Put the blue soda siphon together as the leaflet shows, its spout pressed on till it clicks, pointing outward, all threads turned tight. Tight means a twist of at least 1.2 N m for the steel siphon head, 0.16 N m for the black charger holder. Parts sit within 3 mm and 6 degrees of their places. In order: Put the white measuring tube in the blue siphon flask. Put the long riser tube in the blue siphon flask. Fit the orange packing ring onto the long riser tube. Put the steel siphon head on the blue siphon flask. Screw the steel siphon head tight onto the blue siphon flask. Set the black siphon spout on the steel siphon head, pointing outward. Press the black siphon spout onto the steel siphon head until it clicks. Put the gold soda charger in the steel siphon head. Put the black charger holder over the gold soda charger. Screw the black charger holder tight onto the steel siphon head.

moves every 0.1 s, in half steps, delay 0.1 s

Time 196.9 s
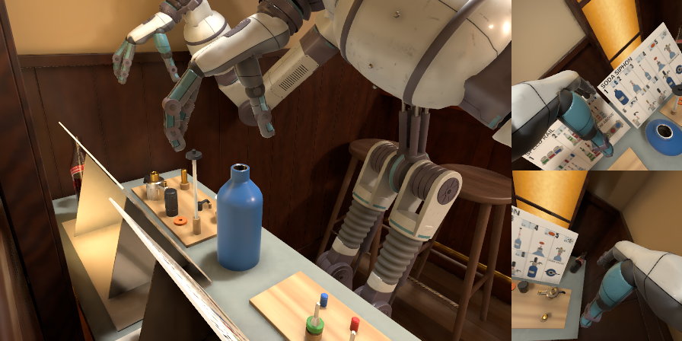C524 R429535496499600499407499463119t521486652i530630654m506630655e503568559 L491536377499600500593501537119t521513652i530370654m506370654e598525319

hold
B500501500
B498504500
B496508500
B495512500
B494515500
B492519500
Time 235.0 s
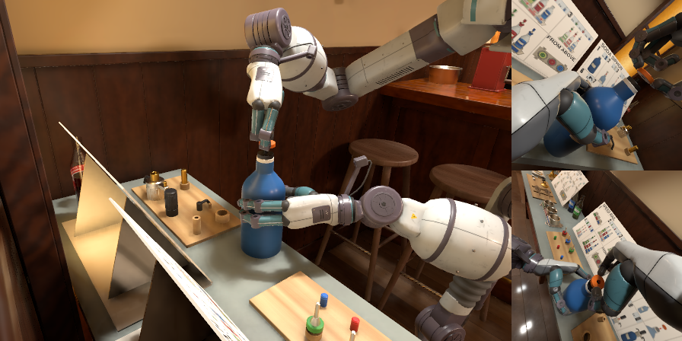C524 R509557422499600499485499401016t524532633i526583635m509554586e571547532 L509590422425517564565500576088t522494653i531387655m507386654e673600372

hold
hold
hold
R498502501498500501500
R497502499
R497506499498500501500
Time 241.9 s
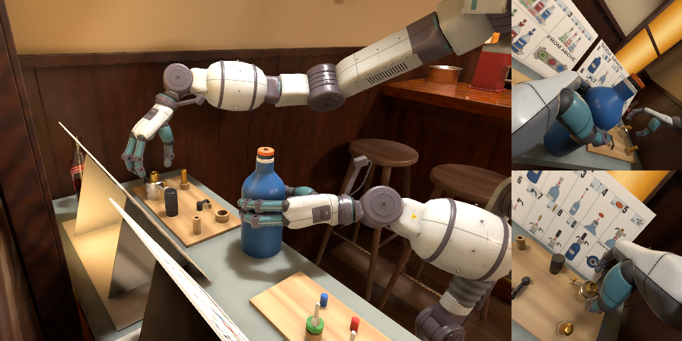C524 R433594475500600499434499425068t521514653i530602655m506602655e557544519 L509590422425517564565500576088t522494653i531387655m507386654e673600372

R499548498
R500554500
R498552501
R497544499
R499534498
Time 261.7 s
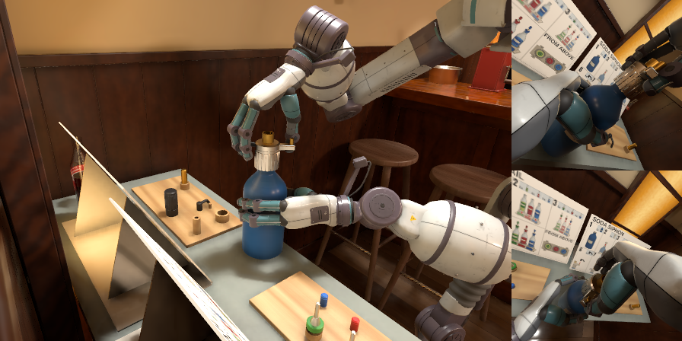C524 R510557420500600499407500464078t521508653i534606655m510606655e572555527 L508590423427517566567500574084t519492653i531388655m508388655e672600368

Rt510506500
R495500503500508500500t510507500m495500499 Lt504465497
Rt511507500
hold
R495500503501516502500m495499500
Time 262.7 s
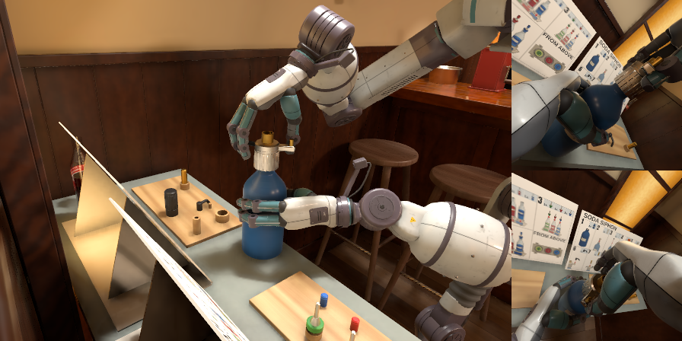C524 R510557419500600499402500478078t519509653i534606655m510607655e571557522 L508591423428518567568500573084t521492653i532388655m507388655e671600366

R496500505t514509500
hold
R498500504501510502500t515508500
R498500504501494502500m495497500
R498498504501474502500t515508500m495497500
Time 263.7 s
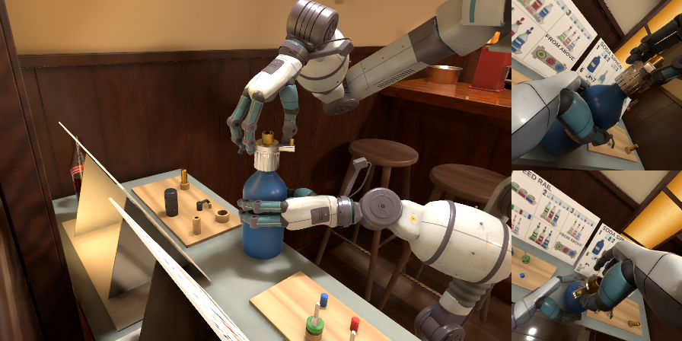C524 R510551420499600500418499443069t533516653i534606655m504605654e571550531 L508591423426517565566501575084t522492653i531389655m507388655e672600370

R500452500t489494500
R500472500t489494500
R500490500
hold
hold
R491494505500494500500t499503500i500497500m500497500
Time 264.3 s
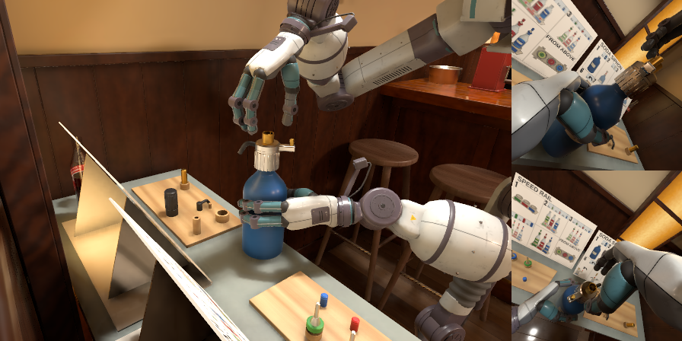C524 R510543420500600499418499443075t522510653i534606655m509606654e566546529 L508591423426517564566501575084t522492653i531389655m506388655e673600371

R481490515500486500500t499507500i500494500m500494500
R458494536500472500500t499510500i500491500m500491500
R437504555500456500500t500511500i500489500m500489500
R423526567499444498500t500510500i500489500m500489500
R421552571499438498500t500509500i500489500m500489500
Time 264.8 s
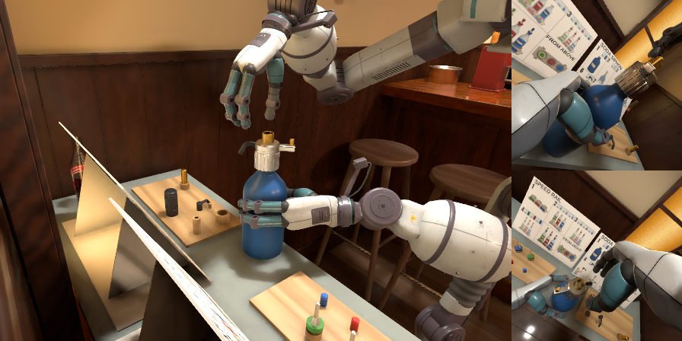C524 R502542427500600500432500427057t521519653i534597655m509597654e568541535 L508591422425517564566501576084t522492653i530389655m506388655e673600372

R427580565497436499500t500509500i500495500m500494500e507504505
R435596556498434501500t500508500i500495500m500495500e498518485
R445608548500434500500t500503500i500496500m500496500e487520469
R449610543500434500500i500499500m500499500
R450614542501434502500t501508498i500495499m500496499
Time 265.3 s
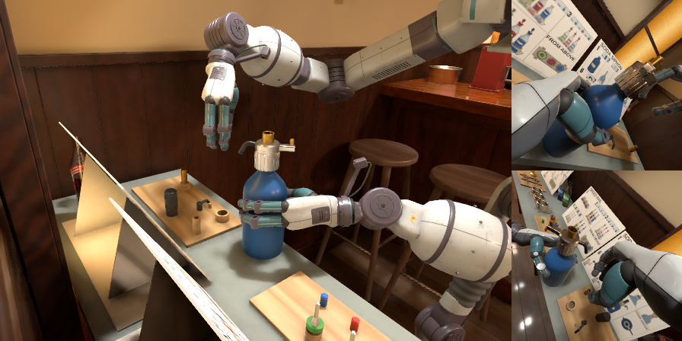C524 R483563444500600499487499401034t521531654i534585655m509585654e568542535 L508591422425517564565501576084t522492653i530389655m506388655e673600372

R452614541503434501500t500501500i500499500m500499500
R455610538503436501500t500506499i500497500m500497500
R458604536503440501500t499498501i500501501m500501501
R468588528503452501500
R477566520504466502500i500501500
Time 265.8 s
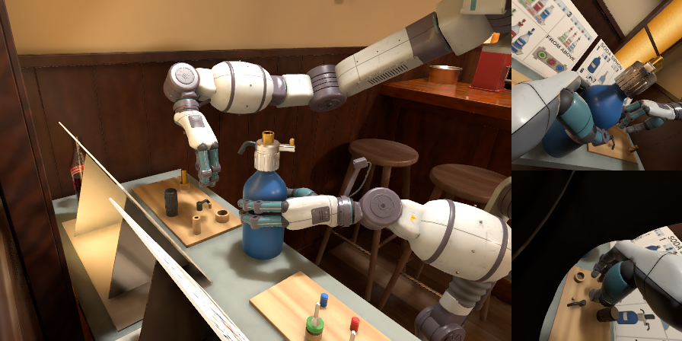C524 R471594455501600498546498411027t522536653i534582655m509582654e556544517 L508591422425517564565501576084t522492653i530389655m506388655e673600372

R488542511504480502500
R494522506t500499500
R497508502
R500504500503500501500
hold
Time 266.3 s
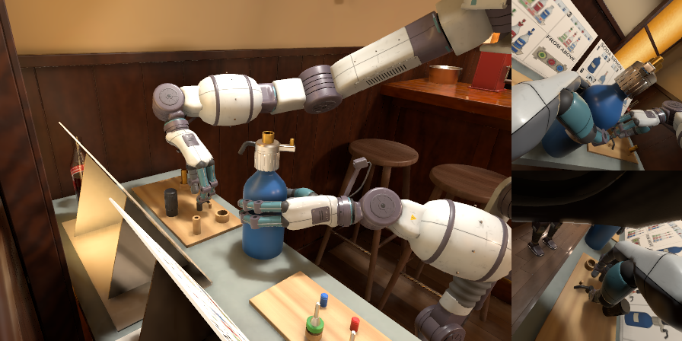C524 R467605458500600498560499420030t521533654i534583655m509583655e552544510 L508591423425517564565501576084t522492653i530389655m506388655e673600372

hold
hold
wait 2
R501498502
hold
R500500500
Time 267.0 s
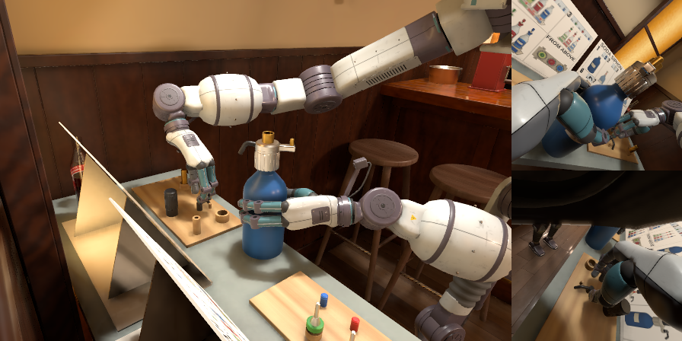C524 R467604458500600499560500420030t521533653i534583655m509583655e552544510 L508591422425517564565501576084t522492653i530389655m506388655e673600372

hold
hold
R500506500
R500514500
R500524500
R498530501501500502500
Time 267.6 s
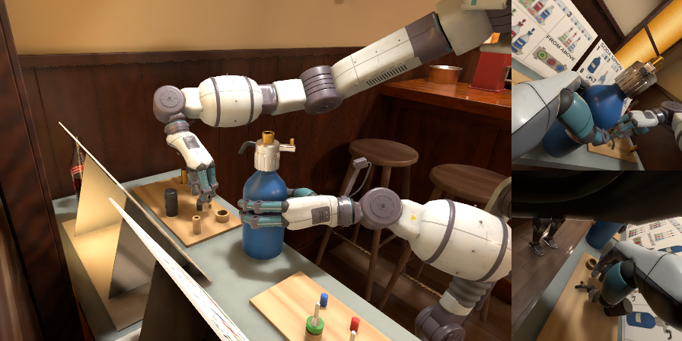C524 R467606458500600499560499420030t521533653i534583655m509583655e552544510 L508591422425517564565501576084t522492653i530389655m506388655e673600372

R500530500
R500526500
R500518500
R499510498
hold
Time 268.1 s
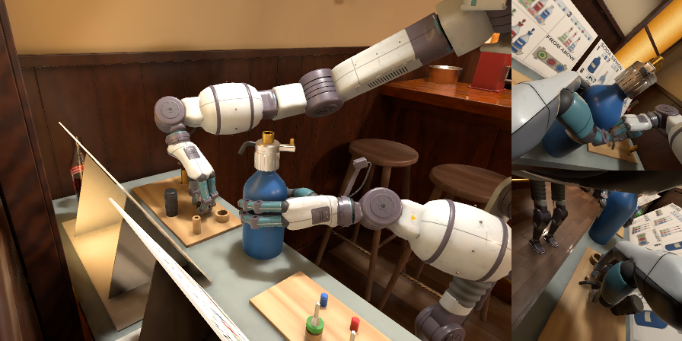C524 R467613458499600500560500420030t521533653i534583655m509583655e552546508 L508591422425517564565501576084t522492653i530389655m506388655e673600372

hold
R498500501
hold
Rt500503500i500498500m500498500
Rt500506500i500495500m500494500
Ri500495500
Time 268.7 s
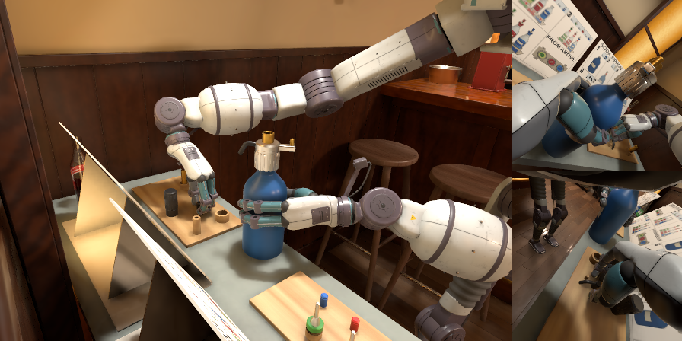C524 R467613458499600500560500420030t521533653i534583655m509583655e552546507 L508591422425517564565501576084t522492653i530389655m506388655e673600372

Rt500505500i500495500m500494500
Rt500505500i500495500m500494500
Rt500505500i500495500m500494500
Rt500505500i500494500m500494500
Rt500505500i500494500m500494500
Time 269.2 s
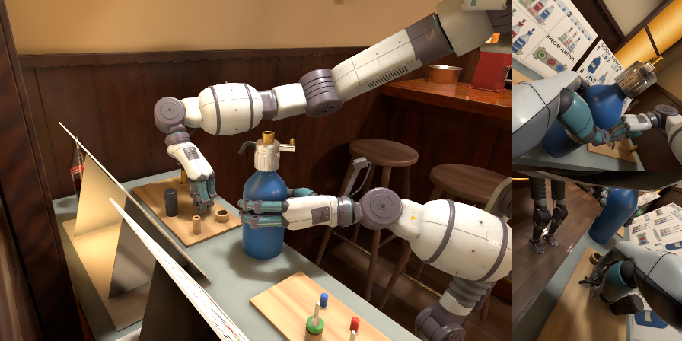C524 R467613458499600500560500420014t521541654i534576655m509574655e552546507 L508591422425517564565501576084t522492653i530389655m506388655e673600372

Rt500500499i500494500m500499500
Ri500494500m500500499
Rt500504499i500499499m500497498 Li498523500m500512498
Rt500509498i499499499m500495498
Rt501511498i499499499m500494498
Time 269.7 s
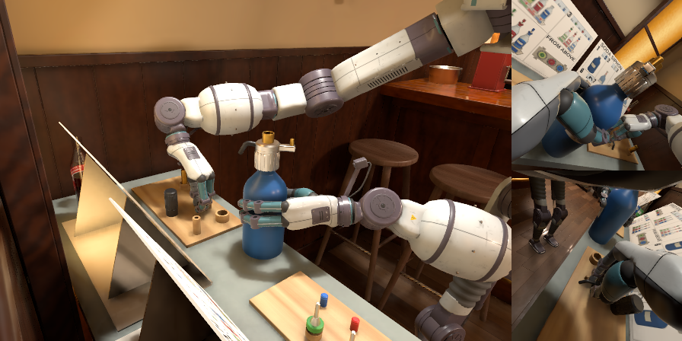C524 R467613458499600500560500420007t521542653i534568655m509571655e552546507 L508591422425517564565501576084t522492653i530389655m506388655e673600372

hold
Rt500508498i499496499
hold
hold
R500492500
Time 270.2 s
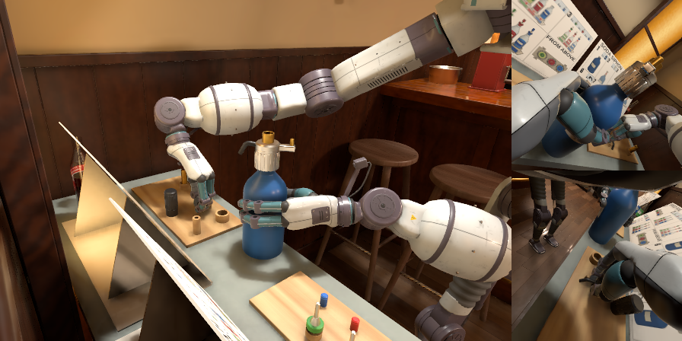C524 R467613458499600500560500420005t522544653i534569655m509571655e552546507 L508591422425517564565501576084t522492653i530389655m507388655e673600372

R502478499
R509452495500506500500
R518432487500514500500
R532414479500522500500
R542406473499526498500t500509497i499496498
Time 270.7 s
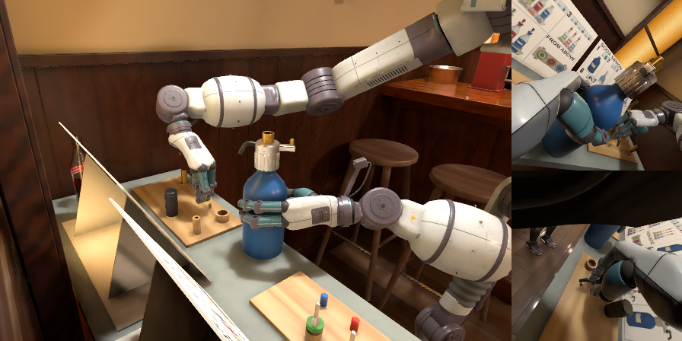C524 R469604456499600500556501417005t522544653i534569655m509571655e554545513 L508591422425517564565501576084t522492653i530389655m507388655e673600372

R548402468499528498500t500510497m499493497e531492558
R549402465499530498500t500511497i499495498
R551400464497532499500
R549398465497532499500
R550400467496530498500
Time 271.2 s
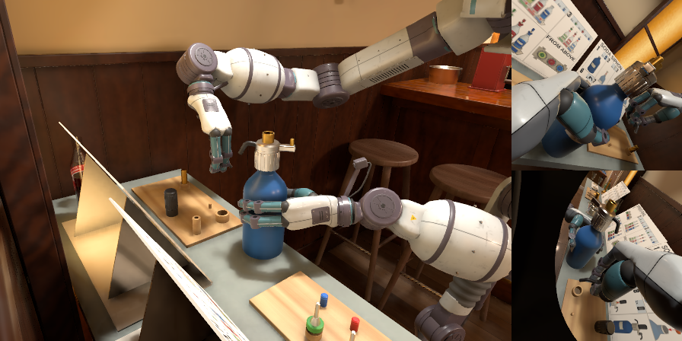C524 R482577448498600501531501405005t522545653i534569655m509570655e563543528 L508591422425517564565501576084t522492653i530389655m507388655e673600372

R551402464496530498500
R553402463497532499500
R556404461497532499500
R561412458497530499500
R567424452499530498500
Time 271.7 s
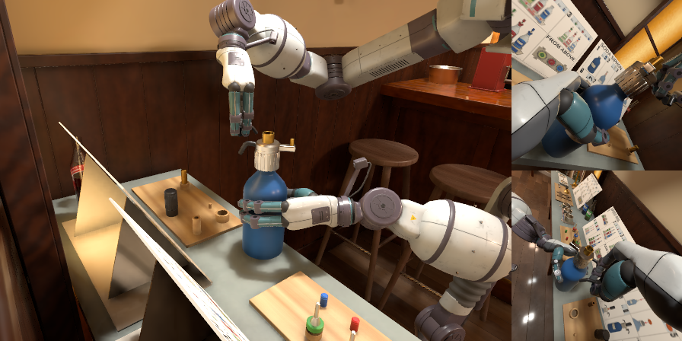C524 R496549438499600500502500400005t522545653i534569655m509570655e566538536 L508591422425517564565501576084t522492653i530389655m507388655e673600372

R578446446499530498500
R583468443497530499500
R579498448497528499500
R566522455497524499500
R543536471499518498500
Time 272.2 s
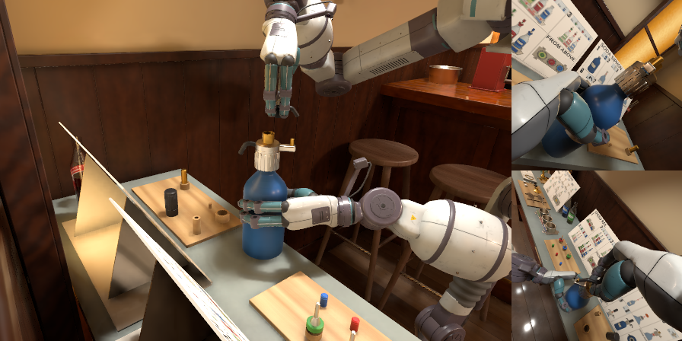C524 R515537425499600500477500403005t522545653i534569655m509570655e567537538 L508591422425517564565501576084t522492653i530389655m507388655e673600372

R520536486500510500500
R506528494498504501500
R502516499t499509497i499496498m500495498
R500508500499500498500t499507498i499497499
hold
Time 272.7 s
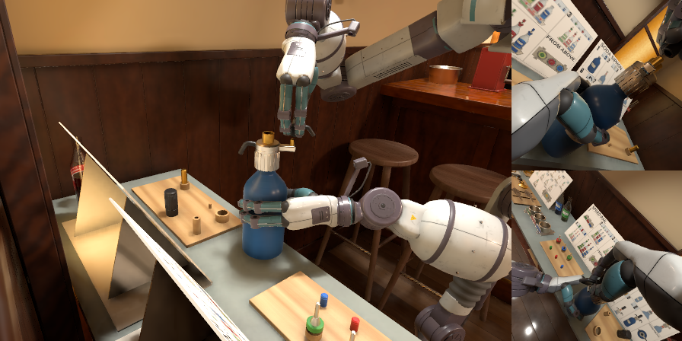C524 R524545419499600499465499406005t522545653i534569655m509570655e571541538 L508591422425517564565501576084t522492653i530389655m507388655e673600372

R500500500500500500500
hold
hold
R498502501499500503500
R498502501501498506500
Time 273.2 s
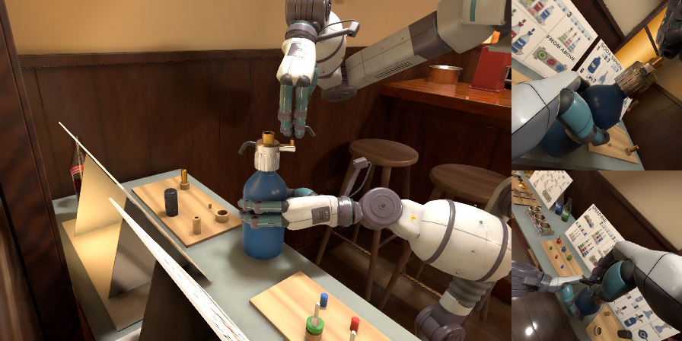C524 R524545420499600499465499406005t521544653i533569655m509570655e571541538 L508591422425517564565501576084t522492653i530389655m507388655e673600372

R500504500501496509500
R500506500500496507500
R500510500
R498510501501500502500
R497512499
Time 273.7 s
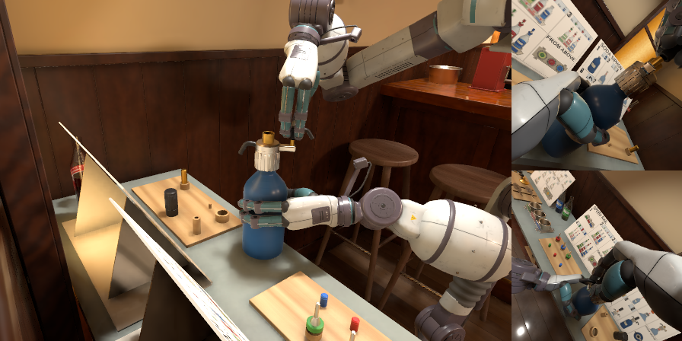C524 R524546420494600499467497406005t521544653i533569655m509570655e572541540 L508591422425517564565501576084t522492653i530389655m507388655e673600372

R500510500
R500506500
hold
hold
R500504500
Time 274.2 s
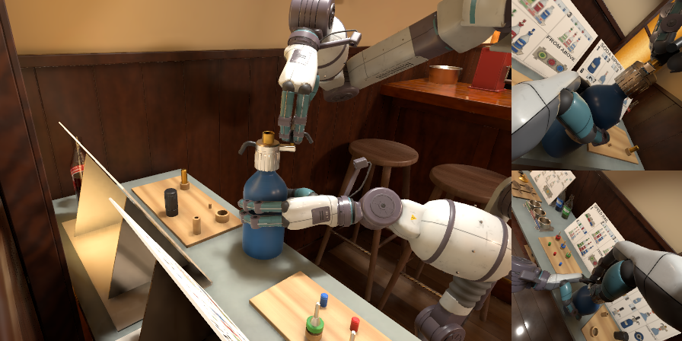C524 R523548420493600500467497406005t521544653i533569655m509570655e573541540 L508591422425517564565501576084t522492653i530389655m507388655e673600372

R500508500
R500510500
R500512500
hold
hold
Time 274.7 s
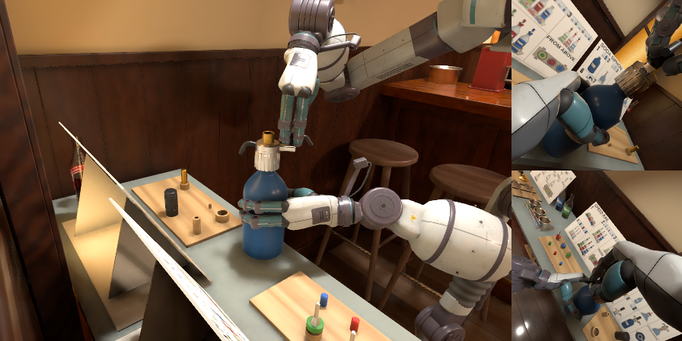C524 R523550420493600500467497406005t521544653i533569655m509570655e574542540 L509591422425517564565501576084t522492653i530389655m507388655e673600372

Rt500507498m500496499
Rt500502500i500499500m500499500
Rt500499500i500501500m500501500
hold
Rt500499500i500501500m500501500
Rt500499500i500502500m500501500
Rt500497500i500504500m500503500
Rt500493499i500509499m500508499
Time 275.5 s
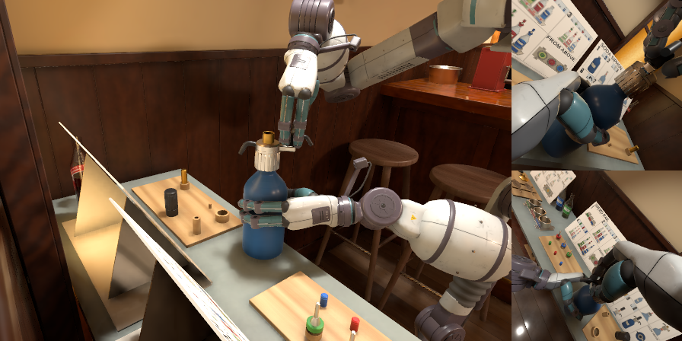C524 R523550420493600500467497406010t521542654i534571655m509573655e574542540 L509591422425517564565501576084t522492653i530389655m507388655e673600372

Ri500509500m500509499
Rt500497499i500505500m500505499
Rt500499500m500501500
Rm500499500
hold
R498494501t500501500 Lt503464496
R498484501
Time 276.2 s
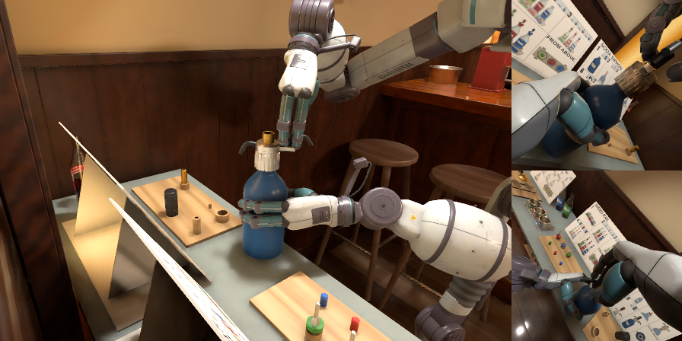C524 R523550420493600500467497406023t521536653i533579654m509580654e574542540 L509591422425517564565501576084t522492653i530389655m507388655e673600372

R499472498499500498500
R500468496500500496500
R495470487501500495500
R488480479500500493500
R489490476500500493500
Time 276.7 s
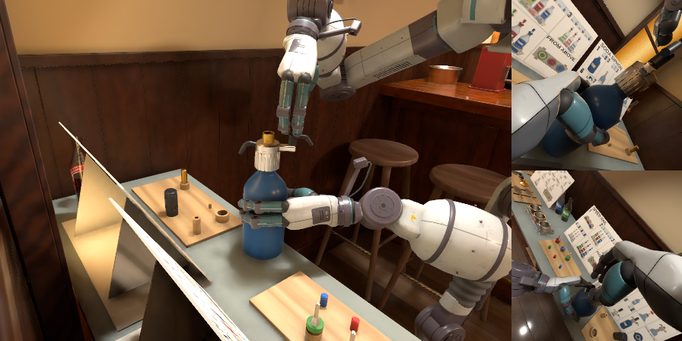C524 R523543418496600500467499406022t521537653i533579654m509580654e569540537 L509591422425517564565501576084t522492653i530389655m507388655e673600372

R492500482500500496500
R497502490
R498500497499500498500
hold
hold
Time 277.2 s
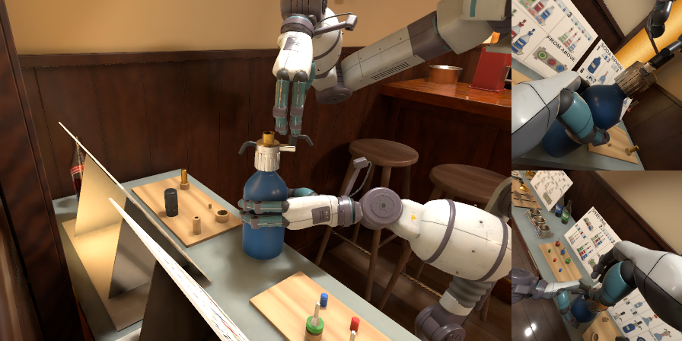C524 R521542415500600499467499406022t521537653i533579654m509580654e565542532 L509591422425517564565501576084t522492653i530389655m507388655e673600372

R500504500
R500506500
R500510500
R500512500
R500514500
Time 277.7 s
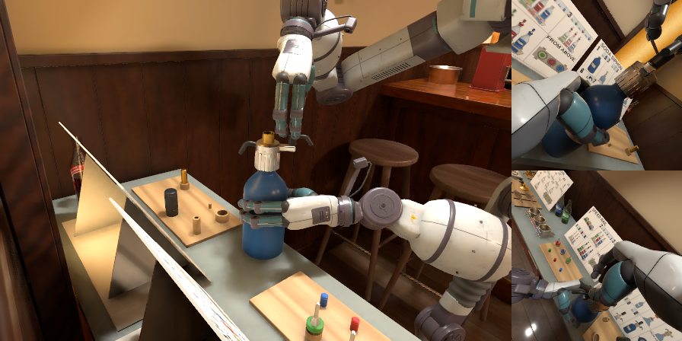C524 R522543414500600499467499406022t521537653i533579654m509580654e566542532 L509591422425517564565501576084t522492653i530389655m507388655e673600372

R500516500
R497522499e511512498
R497528499t501499501e512516500
R497530499e514514504
R497532499
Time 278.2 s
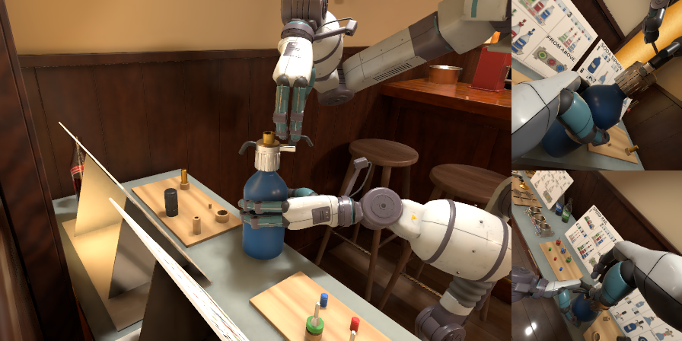C524 R522545415500600500467500406021t521538652i533579654m509580654e567543532 L509591423425517564565501576084t522492653i530389655m507388655e673600372

Rt501498501
Rt501497501
Rt501497502
R496532498t501496502
R496530498t501493502i500503500m500503500
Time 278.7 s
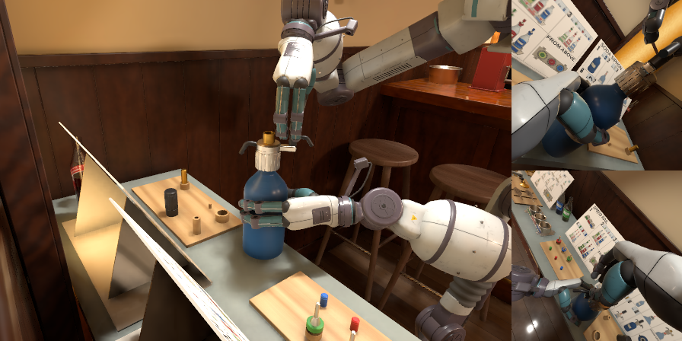C524 R522545415500600501467501406021t521538652i533579654m509580654e566543532 L509591423425517564566501576084t522492653i530388655m507388655e673600372

R496518500t501490502i500505500m500505500
R494500501t501489502m500504500
R487462510496502500500t501488501
R476424523497504502500t500493500
R455426546498506501500t500501499
